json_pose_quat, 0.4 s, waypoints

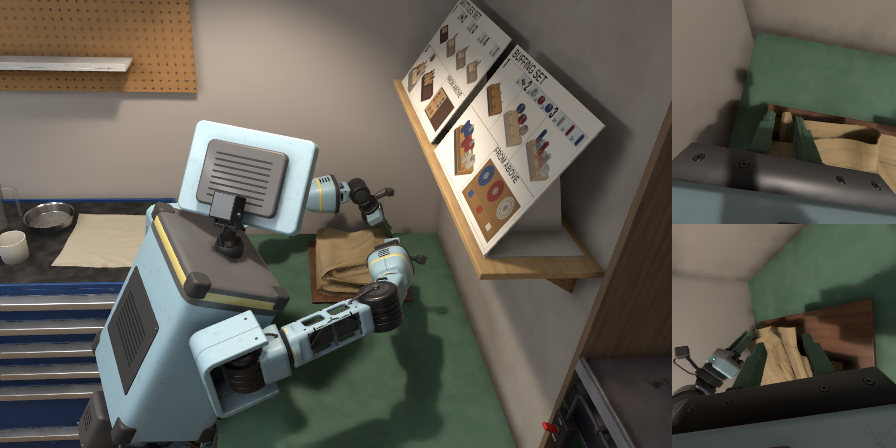R 696 102 121, 55 53 -64, -20 -66 -72, 50. L 792 313 73, 56 -16 -81, -40 -91 -9, 26. Base. Camera -190 -1099 1241, 40 73 -56, 89 -45 4
{"right": {"position": [0.696, 0.102, 0.121], "rotation": [0.354, -0.883, 0.205, -0.230], "gripper": 0.050}, "left": {"position": [0.792, 0.313, 0.073], "rotation": [0.020, 0.930, -0.206, 0.304], "gripper": 0.026}, "base": [0.000, 0.000, 0.000]}

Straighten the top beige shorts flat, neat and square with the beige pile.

{"right": {"position": [0.696, 0.102, 0.120]}, "left": {"position": [0.784, 0.303, 0.110], "rotation": [0.029, 0.939, -0.176, 0.294]}}
